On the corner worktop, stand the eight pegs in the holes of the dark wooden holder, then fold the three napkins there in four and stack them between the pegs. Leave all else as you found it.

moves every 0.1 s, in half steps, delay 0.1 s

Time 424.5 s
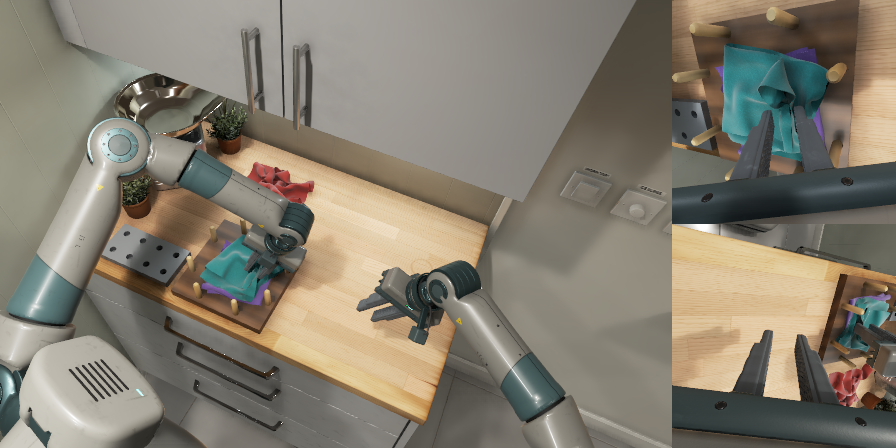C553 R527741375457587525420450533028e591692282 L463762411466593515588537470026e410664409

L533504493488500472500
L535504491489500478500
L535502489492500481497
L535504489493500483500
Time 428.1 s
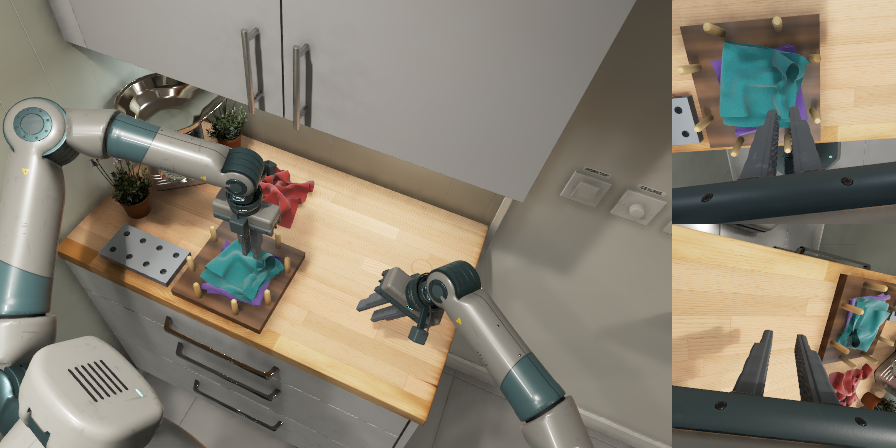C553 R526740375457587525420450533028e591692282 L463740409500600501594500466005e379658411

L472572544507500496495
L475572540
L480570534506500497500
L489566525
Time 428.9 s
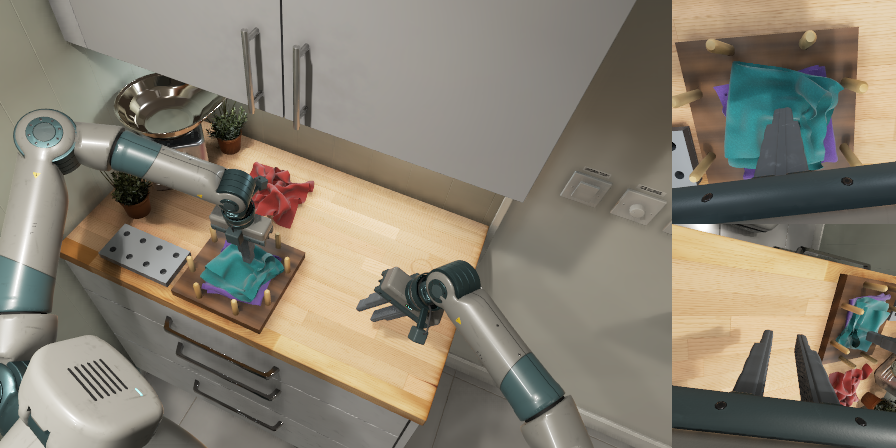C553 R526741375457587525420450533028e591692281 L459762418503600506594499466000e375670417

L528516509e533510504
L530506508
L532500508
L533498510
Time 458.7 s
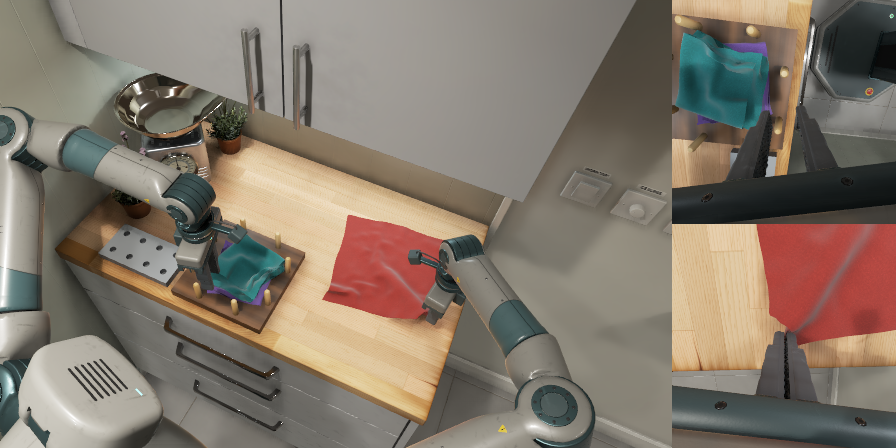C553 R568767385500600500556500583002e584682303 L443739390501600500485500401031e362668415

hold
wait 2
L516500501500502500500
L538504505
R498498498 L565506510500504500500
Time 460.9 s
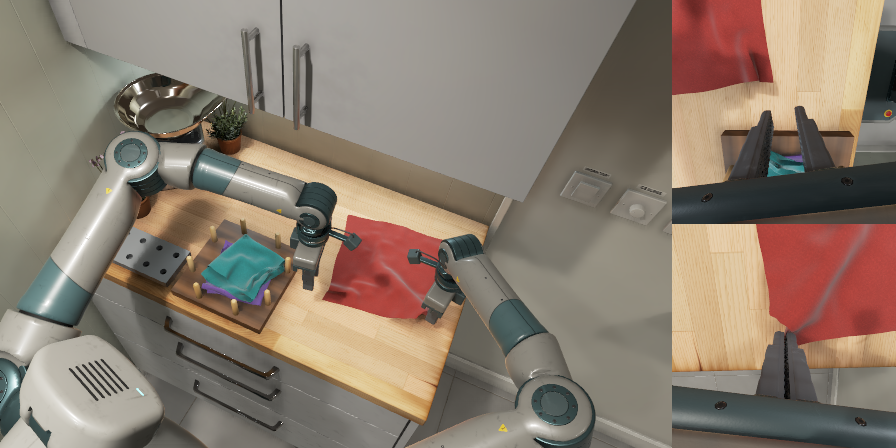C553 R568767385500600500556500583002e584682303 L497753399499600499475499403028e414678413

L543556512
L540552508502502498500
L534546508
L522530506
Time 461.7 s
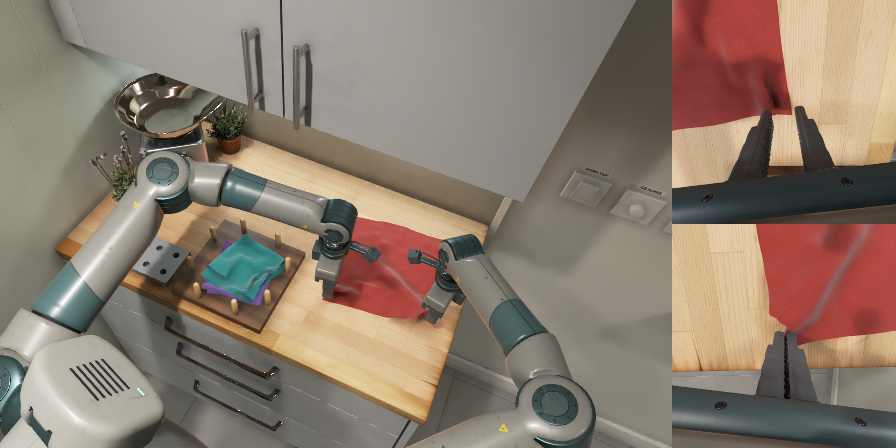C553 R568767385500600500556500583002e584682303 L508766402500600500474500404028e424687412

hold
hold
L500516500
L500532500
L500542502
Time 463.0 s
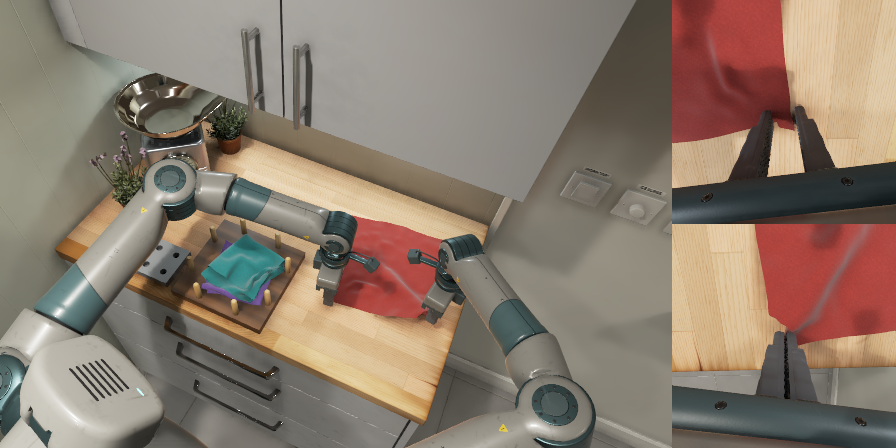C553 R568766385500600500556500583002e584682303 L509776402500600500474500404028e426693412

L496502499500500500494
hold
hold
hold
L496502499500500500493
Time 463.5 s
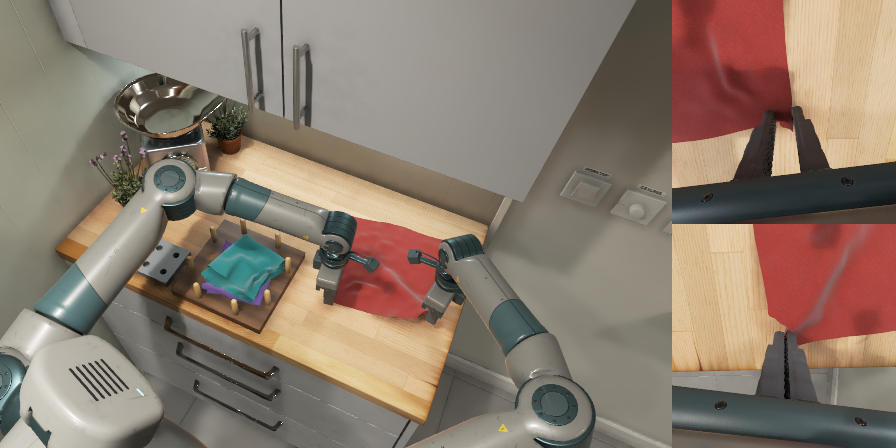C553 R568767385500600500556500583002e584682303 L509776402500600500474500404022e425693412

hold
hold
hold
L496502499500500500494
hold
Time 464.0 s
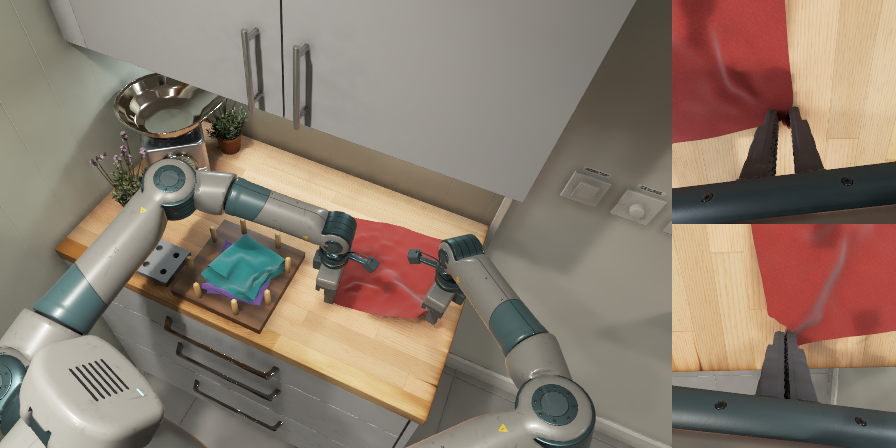C553 R568767385500600500556500583002e584682303 L509776402500600500474500404015e425693413

hold
hold
L498502498500500500495
L498502498500500500495
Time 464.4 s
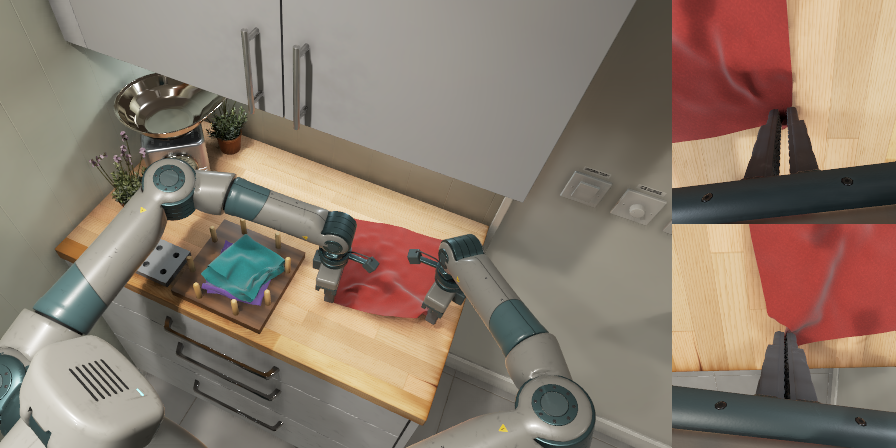C553 R568767385500600500556500583002e584682303 L509776402500600500474500404002e425693413

hold
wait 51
R494494491500498500500 L491488496498504500500
R492492481500496500500 L486472493498506500500
R488486472500494500500 L482456489500508500500
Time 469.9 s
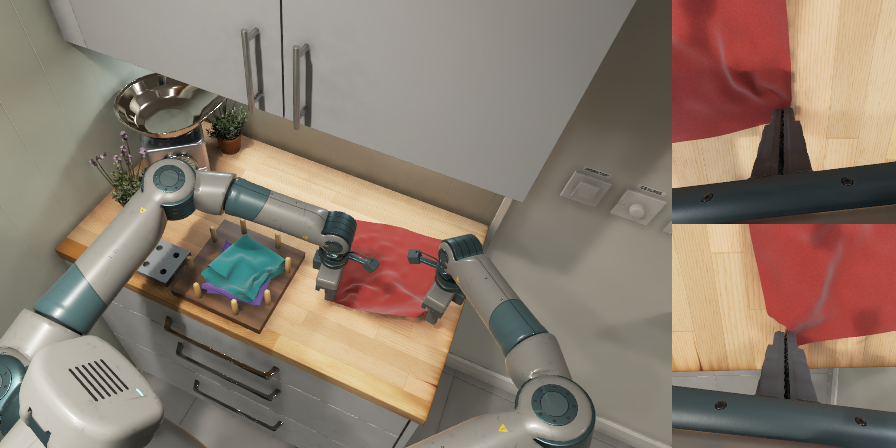C553 R568766385500600500555500583002e584682303 L509776402500600500473500404002e425693413

R485484464500492500500 L478448484500510500500
R481478457500492500500 L475446476500510500500
R476476452500492500500 L471450469500510500500
R474472448500492500500 L468454463500510500500
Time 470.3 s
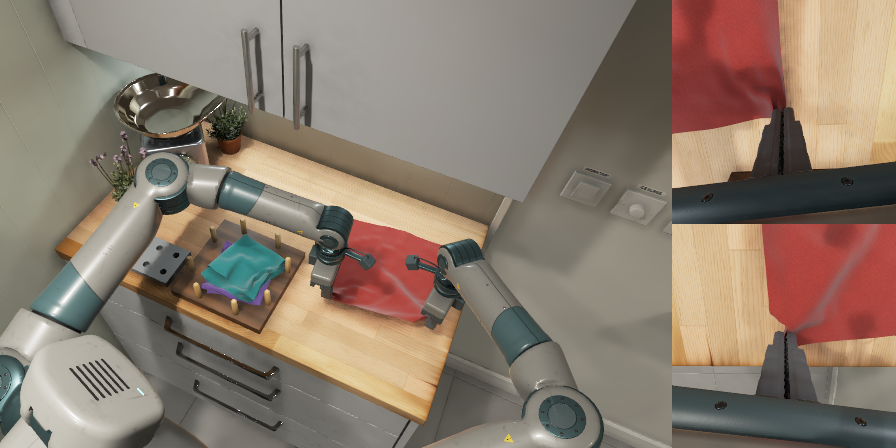C553 R566765380500600500552500585002e585681298 L506769400500600500469500405002e422689413

R470470443500492500500 L467456458500510500500
R468468441500492500500 L466458454500510500500
R466468439500492500500e506488456 L466458452500510500500
R466468439498492500500 L464460454500508500500
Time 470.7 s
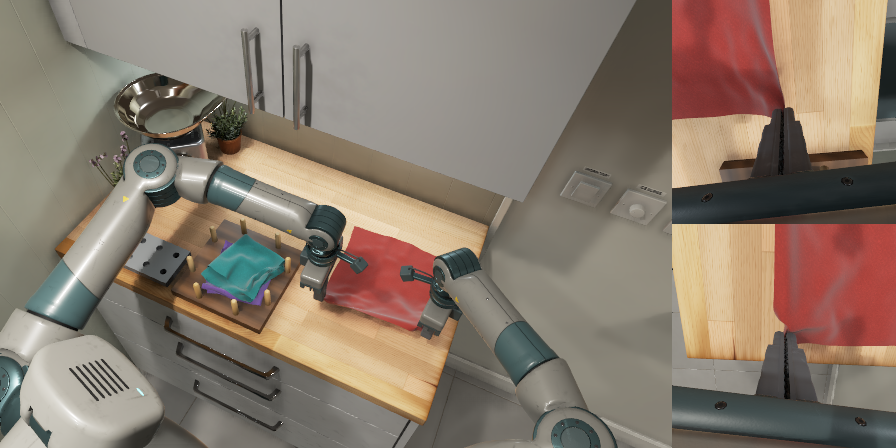C553 R562760372500600501548499588002e587680291 L501762394500600500464500407002e419684413

R466466439498492500500 L464462454498508500500e487466494
R468466441 L466462454498508502500e489470494
R468468443500494500500 L468464453498508502500e491472494
R471470447 L472466452
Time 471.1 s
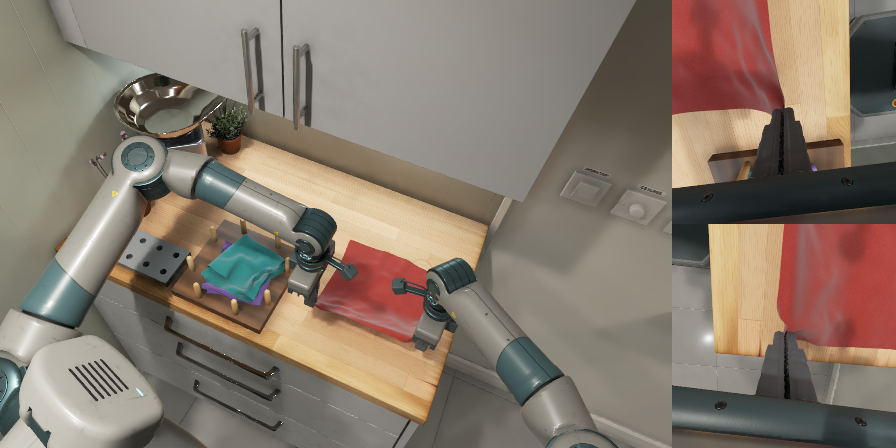C553 R557755363501600500545499590002e587678283 L496756387500600500459500409002e416678413

R474470448 L473468454
R474470452 L473468456
R474470452498500500500 L473470458500500500500
R474470452 L475470456
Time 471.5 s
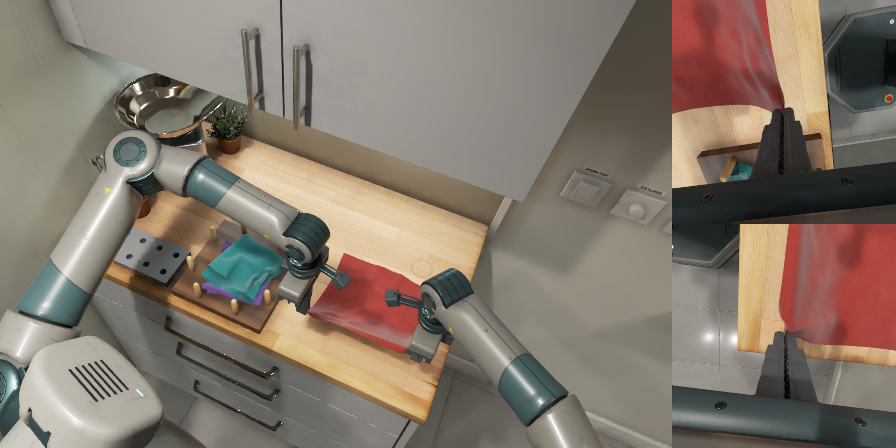C553 R553751354501600501543499590002e588678277 L492751380500600500457500410002e414674412

R472470452 L475470456
R474470452e500496469 L475470456
R474472452e498494470 L477470456
R477472454e498494470 L477472458
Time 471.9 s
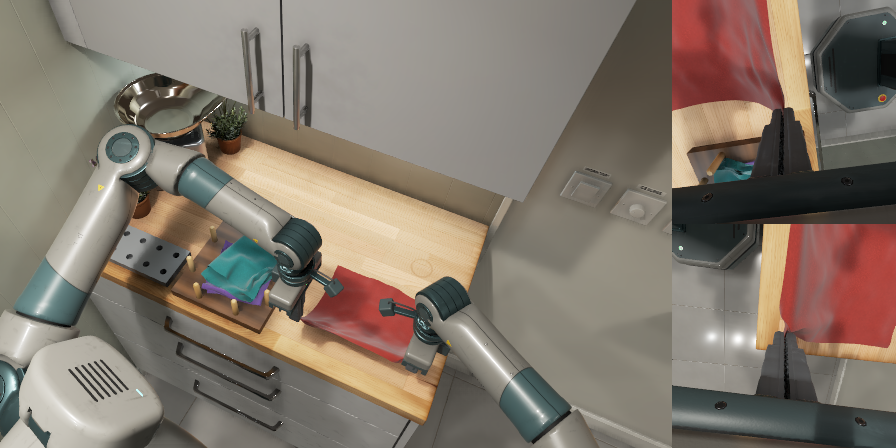C553 R549746347501600501543499590002e588678272 L489746373500600500457500410002e413670411

R477474458 L478476460
R484480471 L484482472
hold
hold
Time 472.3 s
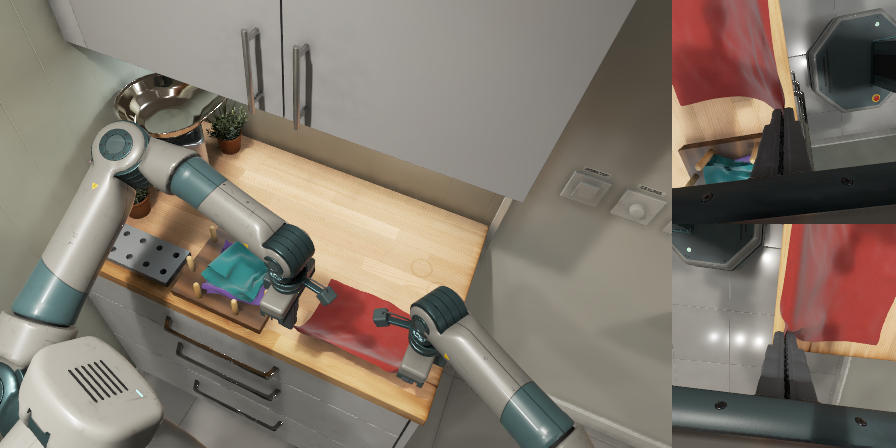C553 R546743341500600501543499590002e588677267 L486742367500600500457500410002e413666409

L496498499
hold
hold
hold
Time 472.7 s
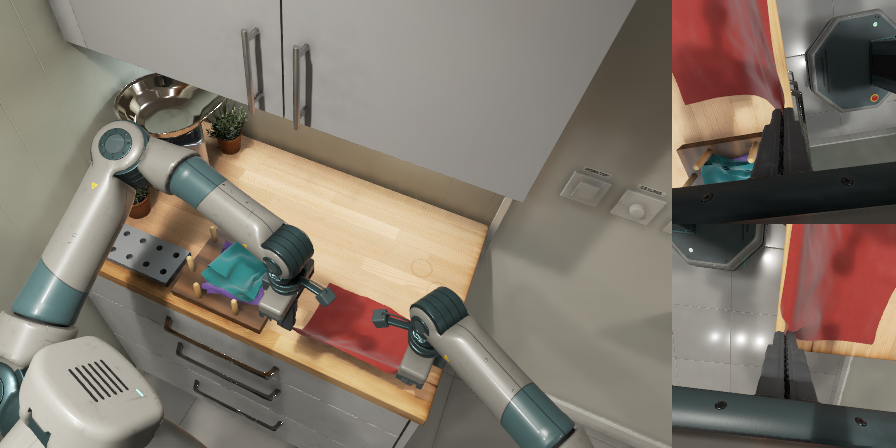C553 R546742340500600500543500590002e588677266 L486742366500600500457500410002e413666409

hold
L494498499
hold
L494498499
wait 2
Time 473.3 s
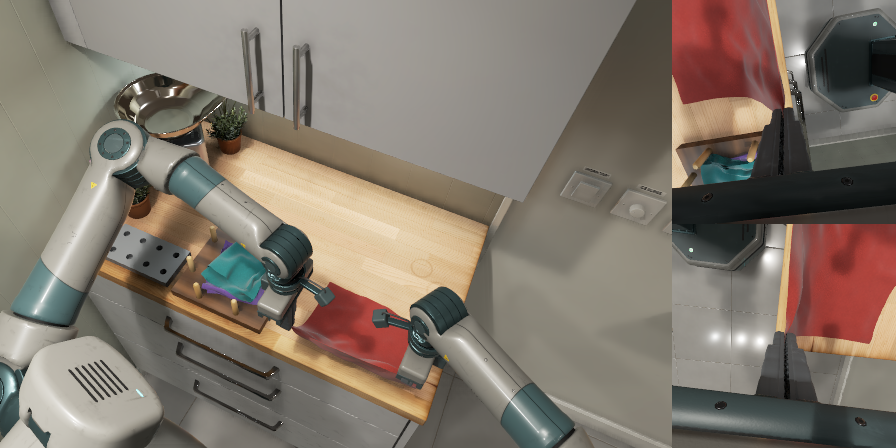C553 R546742340500600500543500590002e588677266 L485742367500600500457500410002e412666409

hold
hold
hold
hold
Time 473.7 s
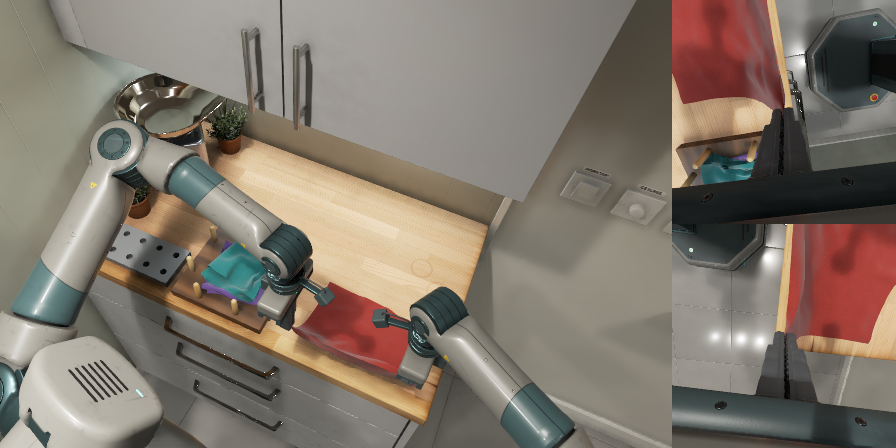C553 R546742340500600500543500590002e588677266 L485742367500600500457500410002e412666409

hold
R505500505500502500500 L509500513500502500500
R515502513 L520502527500504500500
R523504522500504500500 L533504542500506500500
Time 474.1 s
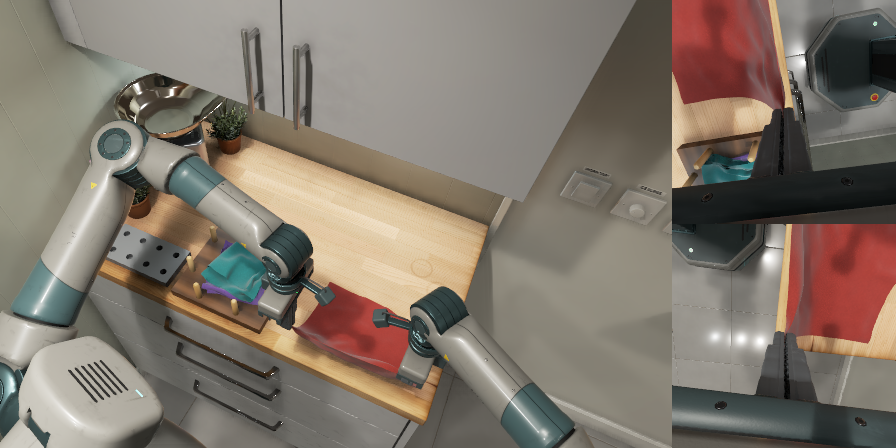C553 R546742340500600500543500590002e588677266 L486742367500600500457500410002e412666409

R530504527500506500500 L540506549
R530504529500508500500 L543506553500506498500
R530506531 L543506553500506498500
R529512531500506500500 L539512553500506500500
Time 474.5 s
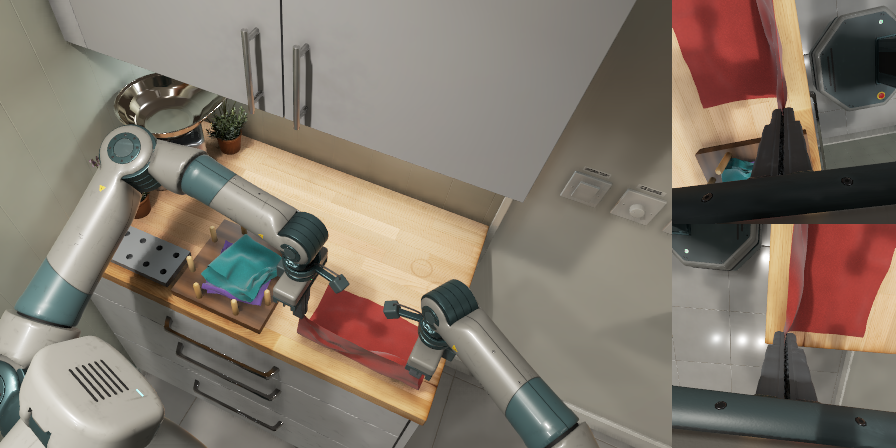C553 R551743345500600500546500589002e588678268 L492743375499600499454499411002e415670410

R527518535498504500500 L534520550498506500500e521526502
R523528536494504501500e498498541 L528530548494504503500
R520534539492502502500e497496549 L521536543493502504500
R516538540491500504500e496498554 L518538541491500504500
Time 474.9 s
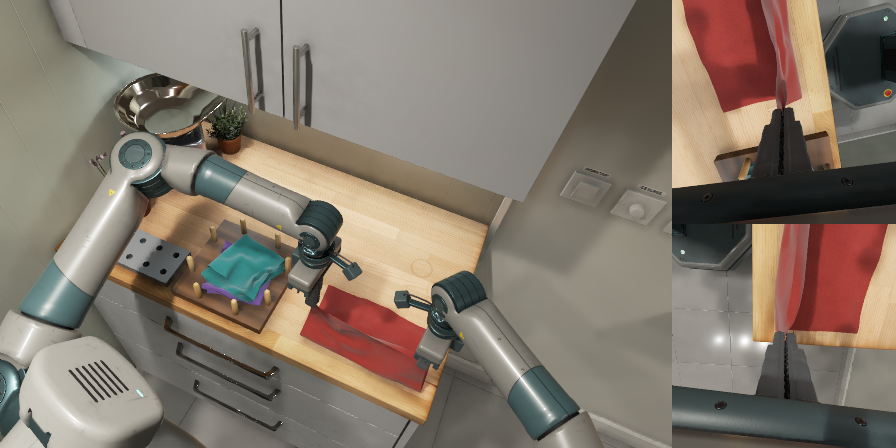C553 R556747350499600498548503588002e588678272 L498747383498600497452497413002e418674410

R516540540491500504500e497502556 L516540540490500502500
R516542538491500504500 L516542540490500502500
R516542538491500504500 L514542538491500504500
R514542538491500504500 L514542538491500504500
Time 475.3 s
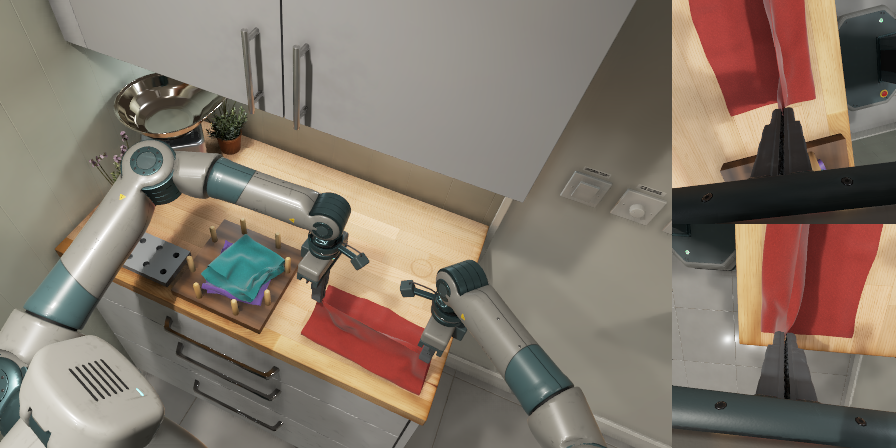C553 R559753357496600492548509587002e588678280 L501753390496600491452491413002e420680412

R516542540491500504500 L514542538491500504500
R516540540491500504500 L516542540491500504500
R516540540491500504500 L514542540491500504500
R514540538491500504500 L514542538491500504500
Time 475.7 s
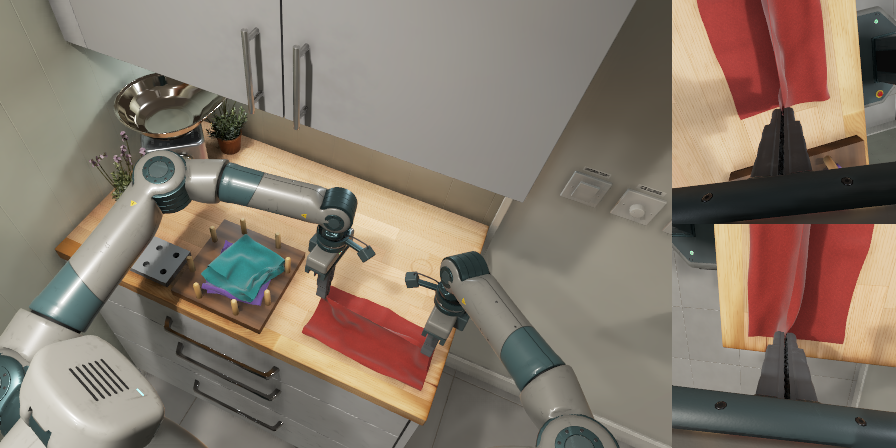C553 R562760363494599486548515586002e587680289 L504760396494599486452484414002e423688413

R514542538491500504500 L514542538491500504500
R514542538493500504500 L516542538491500504500
R516540538493500504500e484518566 L514542538491500504500
R515538536493500504500 L513538536493500504500
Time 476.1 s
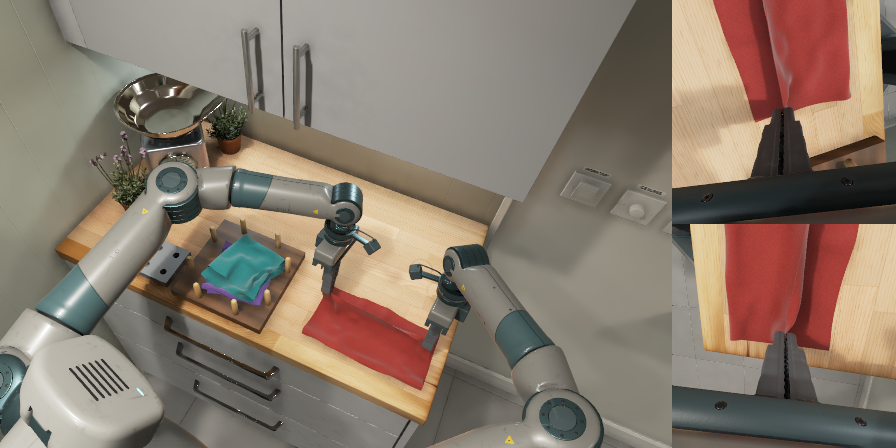C553 R564767369491598481547521586002e586683299 L507767402491598480452478415002e427695412

R512532532492500502500 L512534532493500504500
R509524523 L507522523
L502512510498500500500
hold
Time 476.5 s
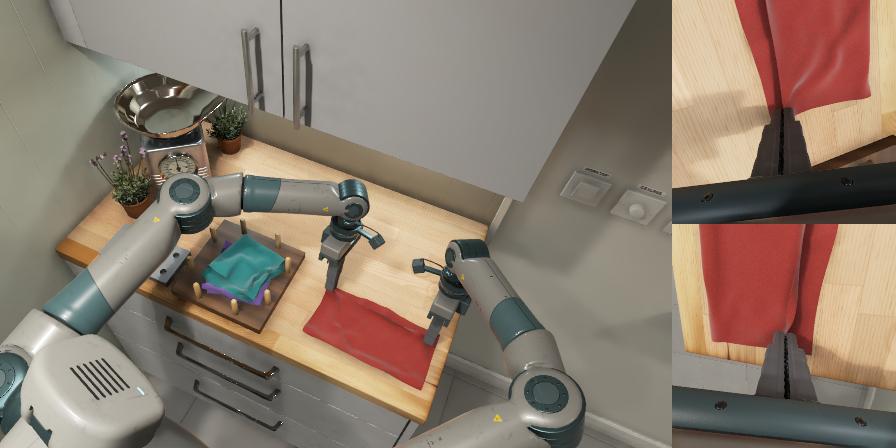C553 R567773374490597477547525584002e583685307 L509772407489596476453473416002e432701410

hold
R496496499
R496496499500500500500
R498498502 L498500500
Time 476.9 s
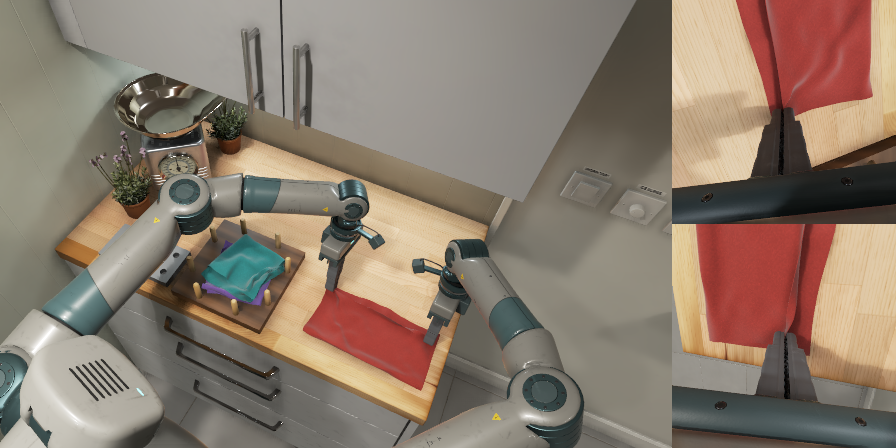C553 R567773374490597477547525585002e583686308 L509773407489597476453474416002e432701410

R501498506
R501500506500500500518 L498500498500500500518
hold
R498498502
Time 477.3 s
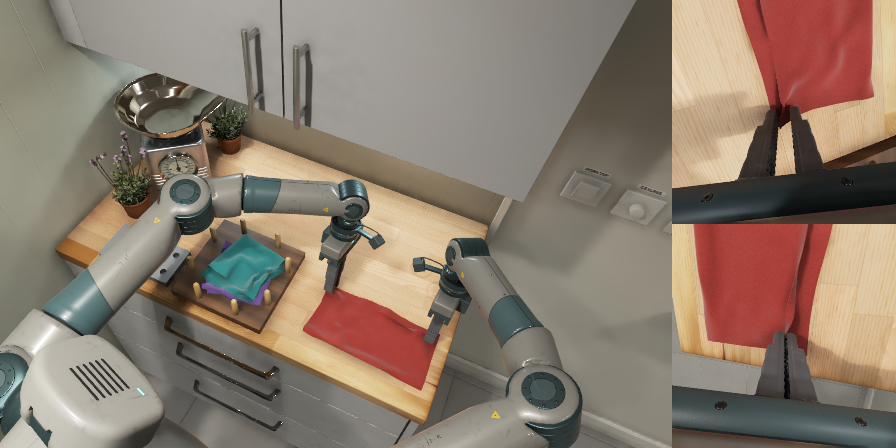C553 R567773375490597477547525585016e583686309 L509773408489597476453474416020e432701410

hold
hold
R498498498
R501498506504500497500 L501498506506500497500
R505500517513500493500 L506500519513500493500
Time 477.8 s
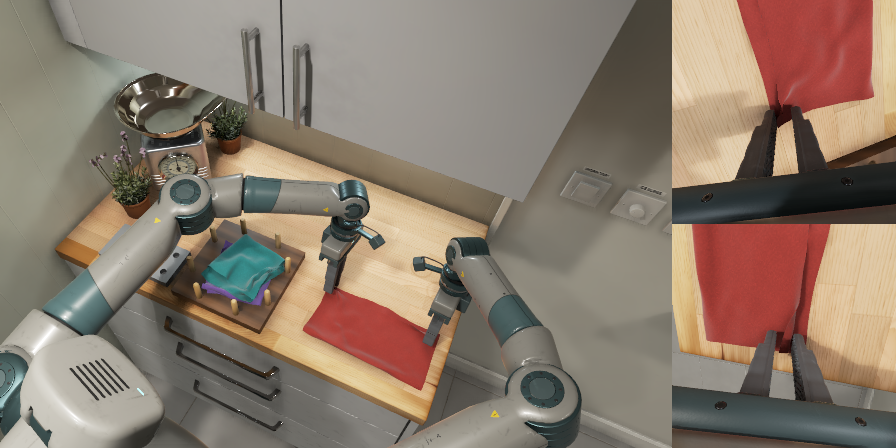C553 R567773376490597477547525585020e583686309 L509773408489597476453474416020e432701410

R512500528521500492500 L510500531520500490500
R513498536524500489500 L513500536522500489500
R516496538523500491500 L514498538522500489500
R514494538519500492500 L513496536519500492500
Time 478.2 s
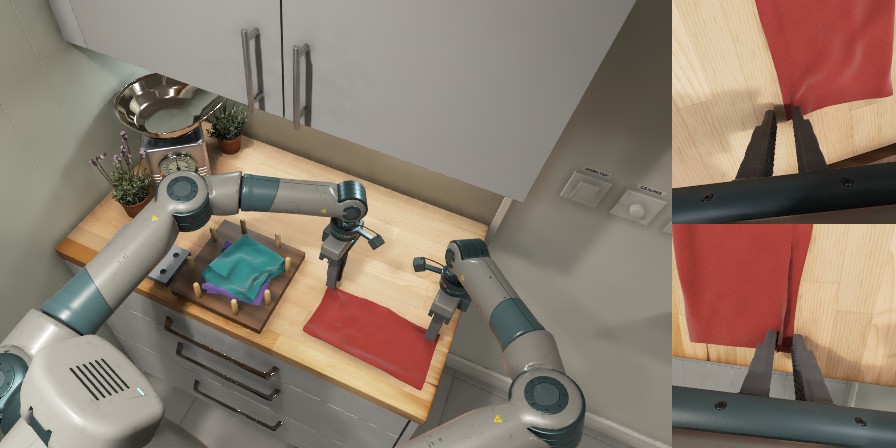C553 R569773380494599486548515586020e584686307 L511773412494599486452484414020e431699411

R512484532515500493500 L510484531517500493500
R509466523515500493500 L509466523515500493500
R505450515513500493500e498476488 L505450513513500493500
R502440508513500493500 L502440508511500494500
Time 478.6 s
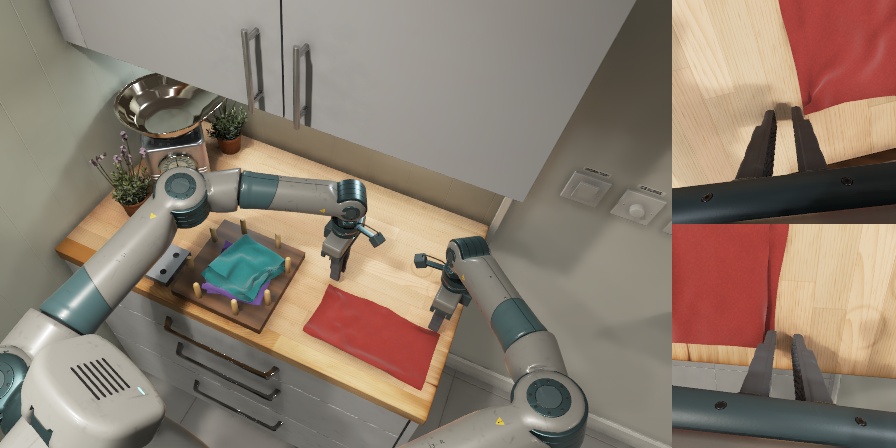C553 R572771385498600495548506587020e584685306 L513771417498600495452494413020e430697411

R499448504509500496500 L501448504509500496500
R498466502 L498464502
R498482500 L498484500
hold
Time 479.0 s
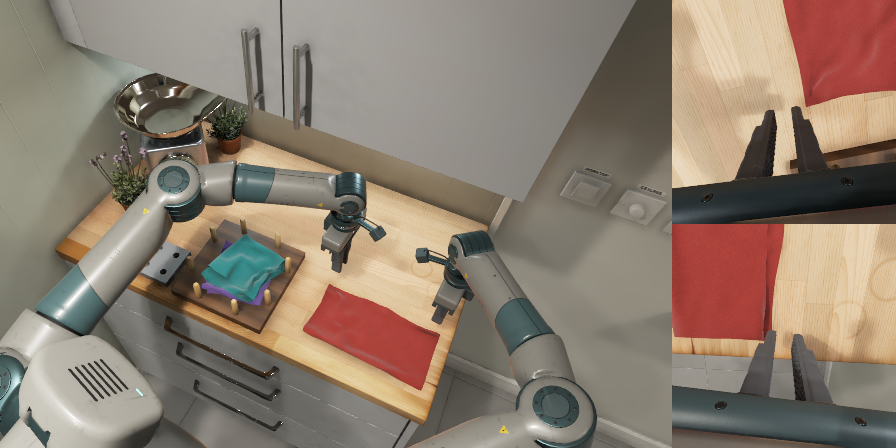C553 R572764386500600500548500588020e584681303 L514763418500600500452500412020e429691410

hold
hold
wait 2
R493498495500494498500 L495498497500492500500
R490498492500486498500 L495500495500484500500
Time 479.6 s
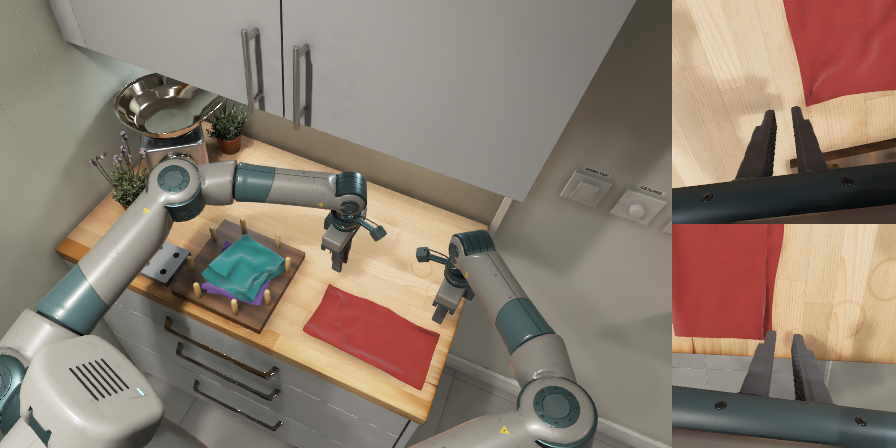C553 R572763386500600500548500588020e584681302 L514763418500600500452500412020e429691410

R483498485502476498500 L494500491500472500500
R477496478502468498500 L494500489498464500503
R472496473502460498500 L491500487498458502500
R472496471500456498503 L491502485498454502500
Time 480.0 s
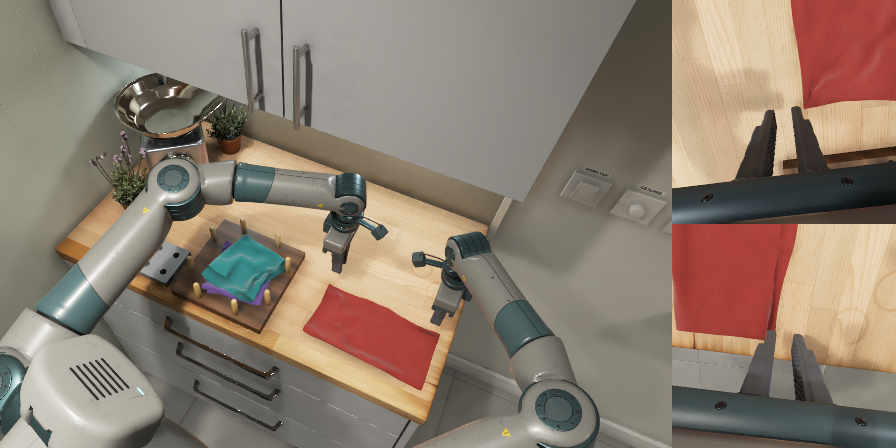C553 R570763384501600500539499592020e584681301 L513764417499600499462499407023e429690410

R470496469500452498500 L491502485498452502500
R470496469500452498500e505500483 L491502485498452502500
R468496470502452498500e505500483 L491502485498452502500
R470496469502452498500e505500483 L491502485498452502503
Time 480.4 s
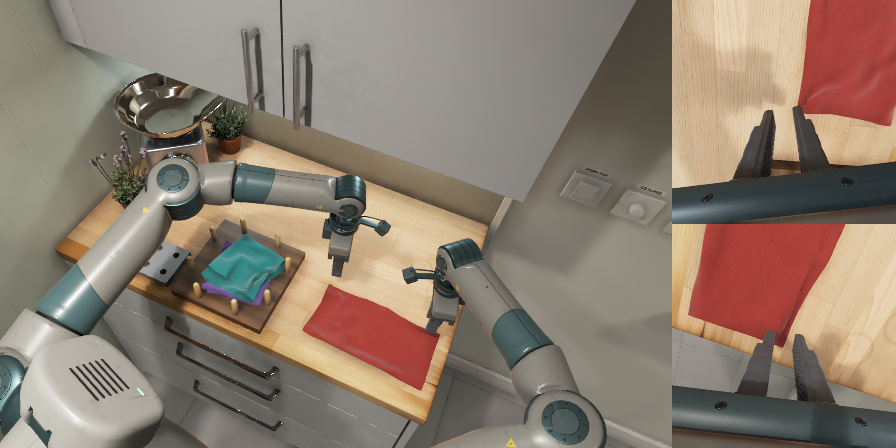C553 R566763380502600501515499599023e586682298 L513764415498600498487498401023e428690410

R470496469500452498500e505502485 L491502485498452500500
R470496469500452498500e505504485 L493502485498452500500
R468498470500452498500e505504485 L491502485498452500500
R468496472500452498503 L491502483498452502500
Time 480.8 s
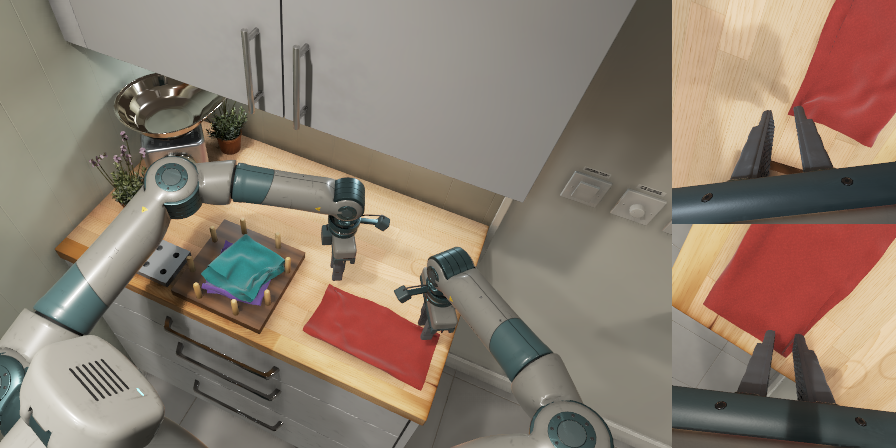C553 R561763375503600502488498599023e586681294 L512765413498600497514497401026e428689410

R468496472500452498500 L491500483498452502500
R468496472500452498500 L493500485498452502503e503490495
R468498474500452498500 L493502485498452502500
R469498476502452498500 L493502485498452502500
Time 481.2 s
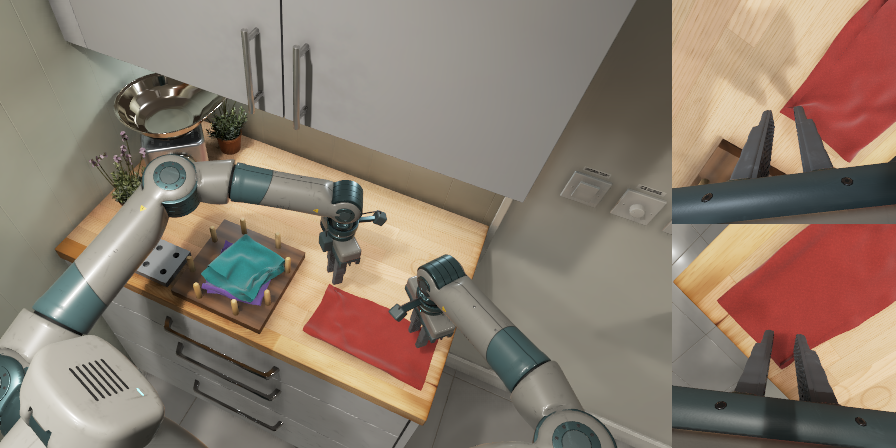C553 R557763371503600503463498593026e587682291 L511765411498600495539496408028e427688410

R467498478502452498500 L493502483498452502500
R466498480502452498500 L491502485496452503500
R466498482500452498500e500498500 L491502485498452502500
R466498484500452498500 L491502485498452502503
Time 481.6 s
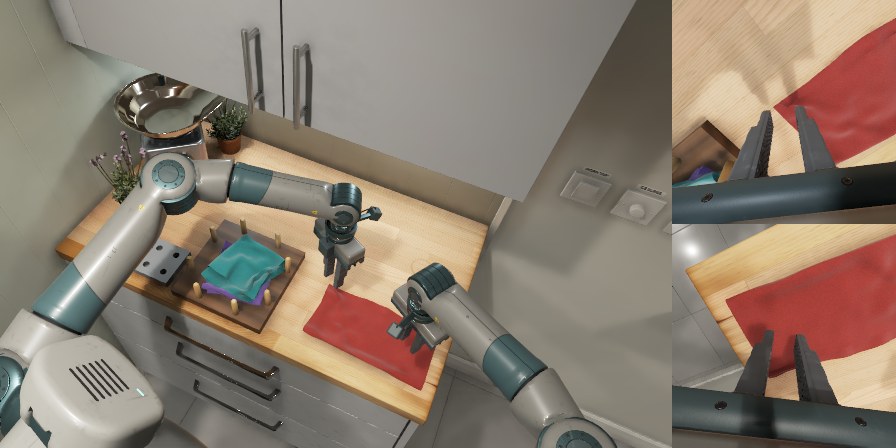C553 R552763367504600505440498580026e588683289 L510766408498600493562496422029e427686410

R465498487500452498500 L493500485498452500500
R463498489500454498503 L493500485498452500500
R451500489500458498500 L493500487498454500500
R435500492500464498500 L491502487498456502500
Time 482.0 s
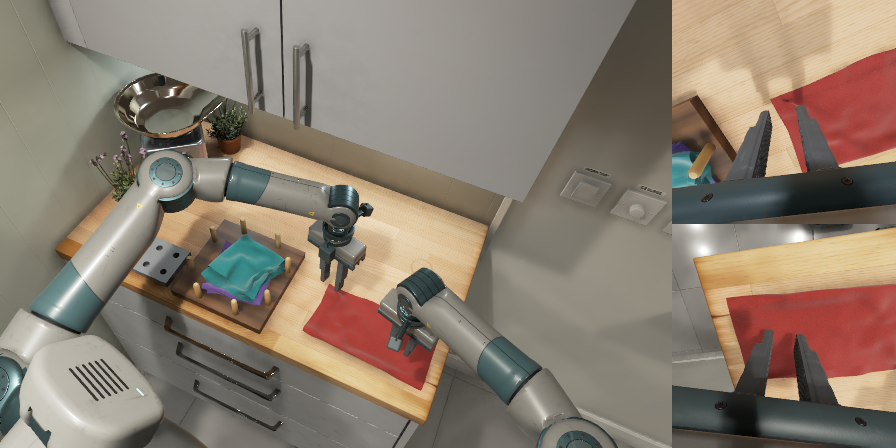C553 R547763365503600506421499561029e588682289 L509766406499600492580496441032e425685410

R409504502500472498500e479480559 L494502489498464502500
R389506516499480496500e467472590 L494500491498472502500
R376508533499486496500e452468618 L495500493498482500500
R372510543499490496503e442472630
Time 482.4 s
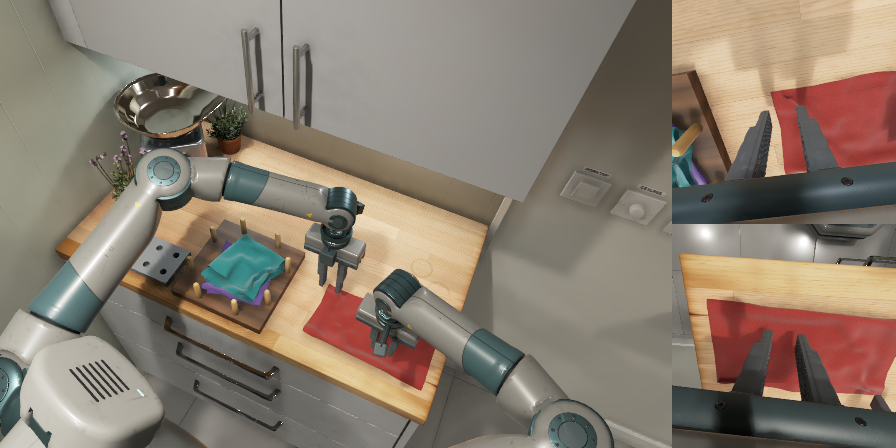C553 R535763365504600506412500547029e585680297 L509767405499600491591497459032e425683410

R374510553502492498500e434476631
R374510555502492498500e426482631 L498498498
R382510554502492498500e424486621
R389510548500492498500e424492611
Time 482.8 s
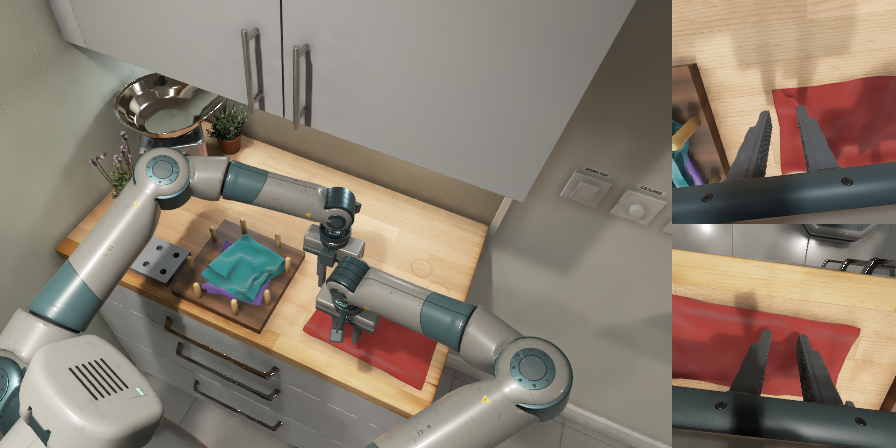C553 R516765373506600506409503542032e575675318 L508767404500600490593496463032e424683410

R406508541500492500500e434496588
R427506533500494500500
R455504519
R475500509
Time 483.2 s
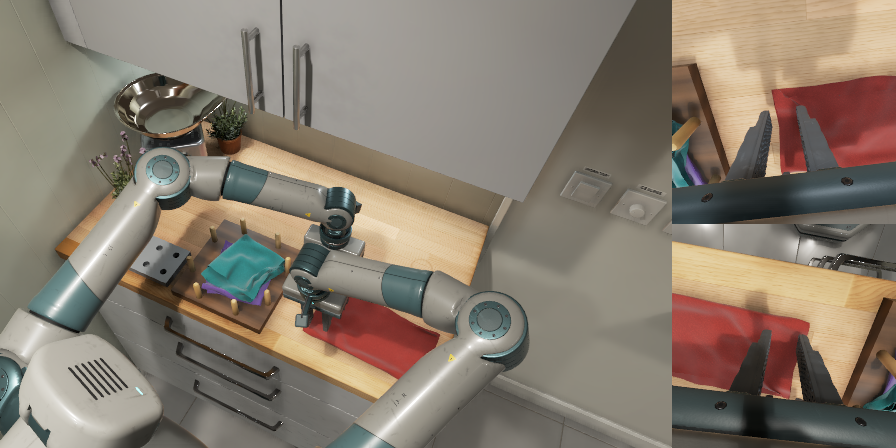C553 R500767381507600506408504538032e564673333 L508767404500600490593496463032e425683410

R490498502
hold
hold
R498514498 L498514498
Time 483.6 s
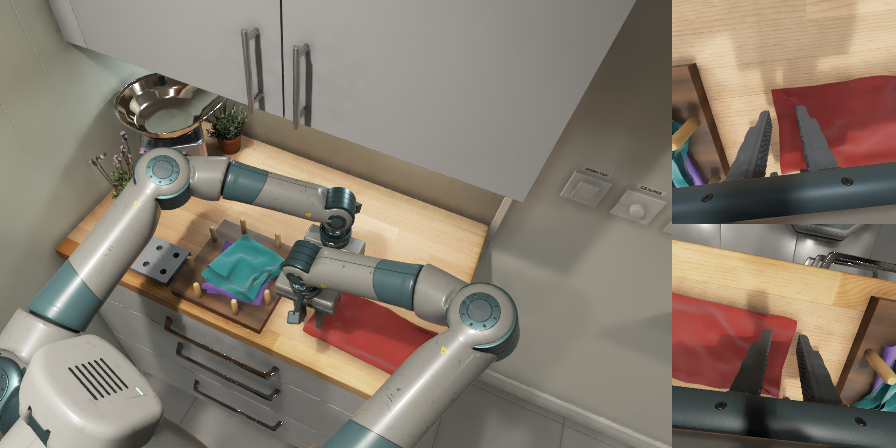C553 R498767382507600506407504538032e562673336 L508767404500600490593496463032e425683410

R500530500 L498528498
R500538500 L498538498
R500534500 L500534498
R500526498 L500526498
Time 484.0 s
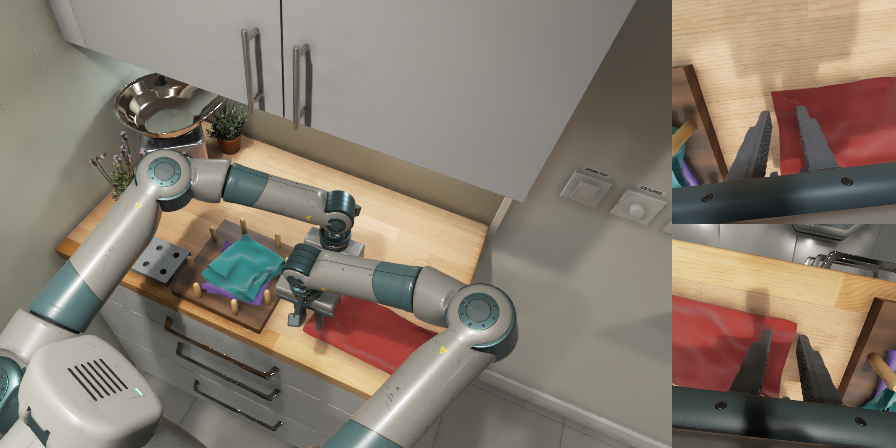C553 R498771382506600507407504538032e562676337 L508770404500600490593496463032e425685411

R500520498 L498520498
R498516498 L498516498
R498514498 L498514498
R498510500 L498510498
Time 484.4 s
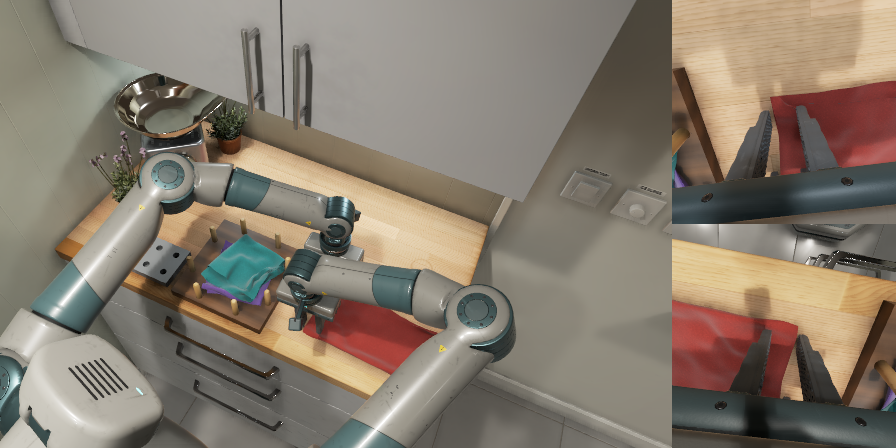C553 R498775382506600506407504538032e562678338 L509775404500600490593497463032e426687411

hold
hold
R498504498500500500495 L498500498500500500494
hold
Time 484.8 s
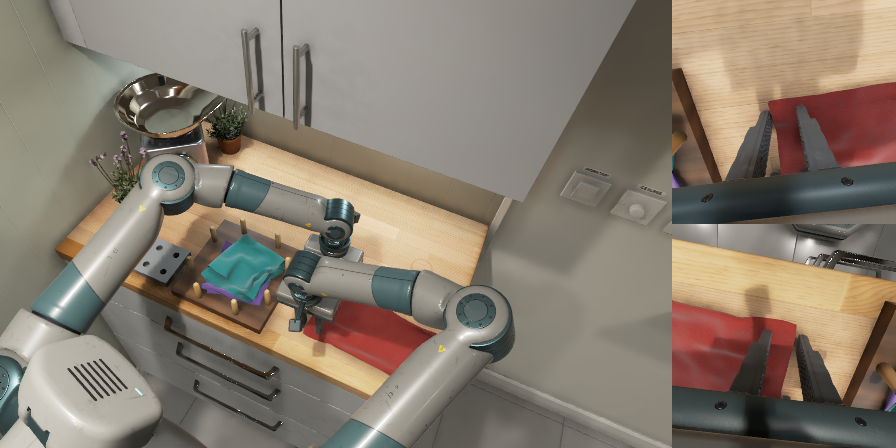C553 R498776382506600507407503538032e562679338 L509776404500600490593496463032e426688411

hold
hold
hold
hold
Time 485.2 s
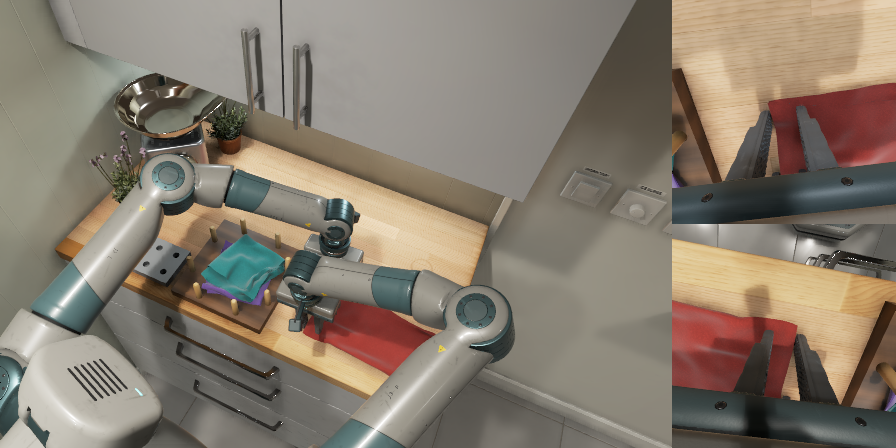C553 R498776382507600506407504538027e562679338 L509776404500600490593496463031e426688411

hold
hold
R498504498502500500493 L498502498500500500494
hold
R500504498
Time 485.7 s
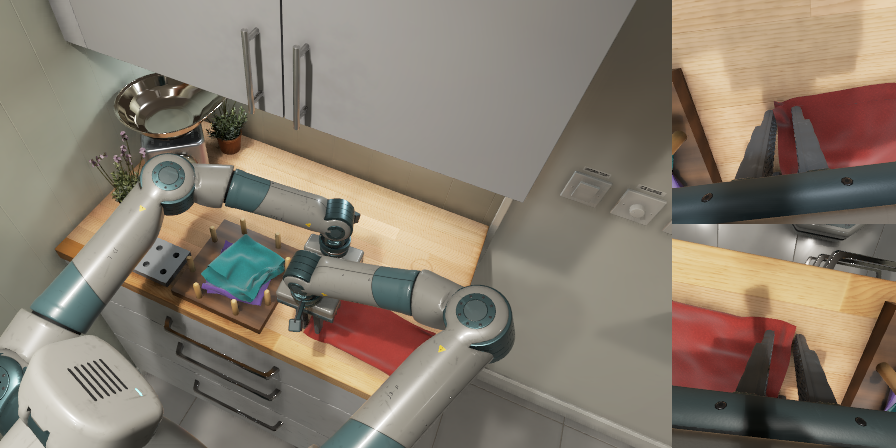C553 R498776382507600507407504538021e562679338 L509776404500600490593496463020e426688411

R500504498500500500500
R500504498500500500493 L498500498500500502494
hold
hold
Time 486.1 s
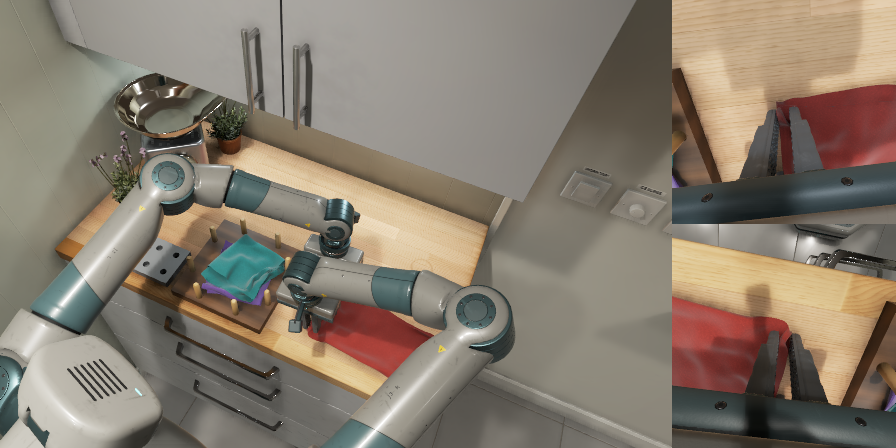C553 R498775382507599507407504537014e562679338 L509776404500600490593496463015e426688411

L498502500500500500500
hold
R498504498500500500495 L500502500500500500494
hold
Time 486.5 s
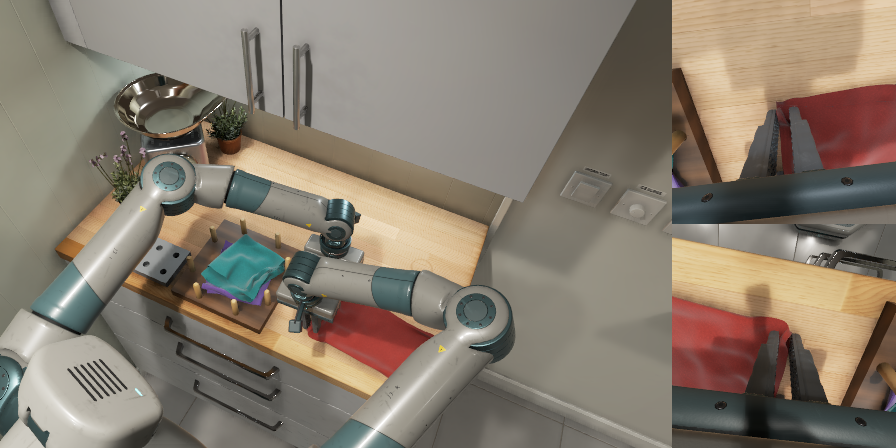C553 R498775382507599507407504537010e562679338 L509776404500600490593497463009e426688411

hold
hold
hold
R499504496498500500495 L500502500500500500495
R499504496498500502495 L500502500500500500495
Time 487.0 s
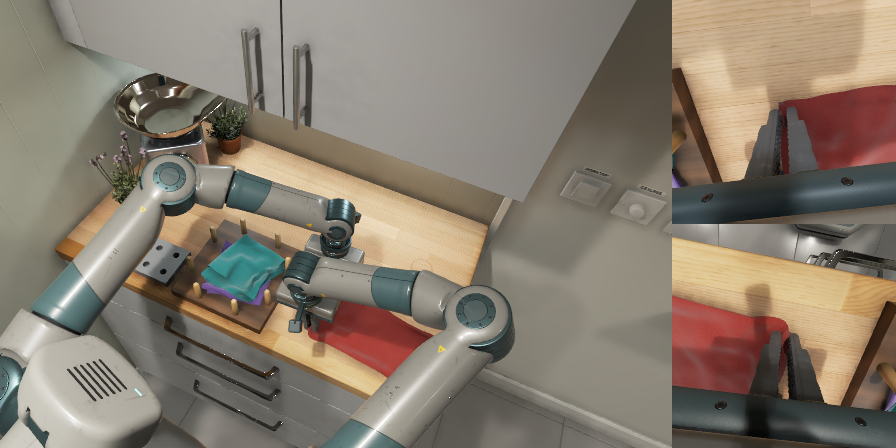C553 R498775382507599507407504537010e562679338 L509775404499600490593497463009e426688411

hold
hold
R499504496500500500500
hold
